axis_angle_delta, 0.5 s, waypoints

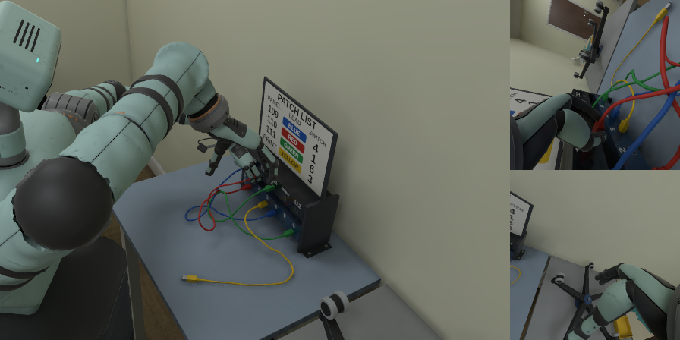R 405 0 1309, 0 0 -100, 100 0 0, 81, tips 13 -10 103, 18 89 104, 3 90 105. L 431 488 915, 42 11 -90, -56 81 -17, 11, tips 11 -29 104, 20 -51 105, 5 -52 106. Base. Camera 420 -664 1824, 1 80 -61, 100 4 8

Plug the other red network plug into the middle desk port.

right position: 0.0 0.0 0.0; rotation: -0.58 -0.82 -0.03 0.2
left position: 1.0 0.8 0.0; rotation: 0.82 -0.49 -0.30 1.2; gripper: 0.0; thumb: 0.3 -1.3 -0.4; index: 0.0 0.4 -0.1; middle: 0.0 0.9 -0.4
base: 0.0 0.0 0.0
